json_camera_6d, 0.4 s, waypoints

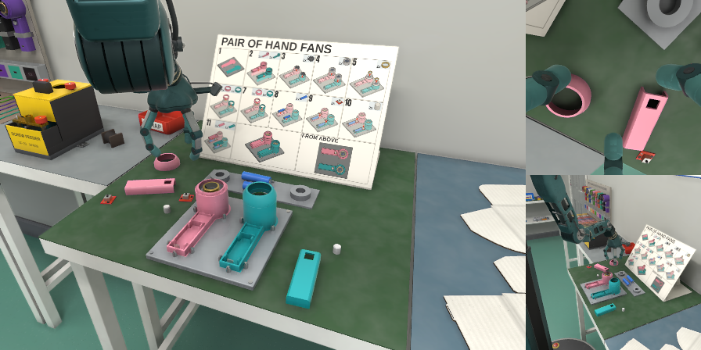R -182 -62 788, 1 87 50, -21 49 -85, 80, tips 0 -48 152, 42 24 153, -42 24 153. Base. Camera 422, 0 -86 -51
{"arm": {"position": [-0.182, -0.062, 0.788], "rotation": [0.977, 0.095, -0.189, -0.211, 0.490, -0.846], "gripper": 0.080, "thumb": [0.000, -0.048, 0.152], "index": [0.042, 0.024, 0.153], "middle": [-0.042, 0.024, 0.153]}, "base": [0.000, 0.000, 0.000]}

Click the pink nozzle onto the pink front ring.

{"arm": {"position": [-0.227, -0.066, 0.838], "rotation": [0.999, -0.025, 0.024, 0.033, 0.519, -0.854], "gripper": 0.081, "thumb": [0.000, -0.049, 0.152], "index": [0.042, 0.025, 0.153], "middle": [-0.042, 0.024, 0.153]}, "base": [0.000, 0.000, 0.000]}
